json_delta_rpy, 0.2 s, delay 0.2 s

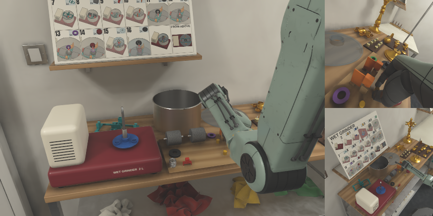R 288 -454 38, 11 -14 -98, -70 -72 2, 0, tips 19 42 149, 21 71 150, 8 52 86, -13 49 76. Base. Camera 115 381 562, 45 -78 -43, -87 -49 -3

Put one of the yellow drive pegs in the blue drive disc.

{"arm": {"position": {"x": 27.8, "y": 30.9, "z": 11.3}, "rotation": {"roll": 0.4, "pitch": -0.9, "yaw": 6.7}, "middle": {"middle_x": 0.1, "middle_y": 0.3, "middle_z": -3.6}, "ring": {"ring_x": 0.0, "ring_y": 1.0, "ring_z": -2.0}}}
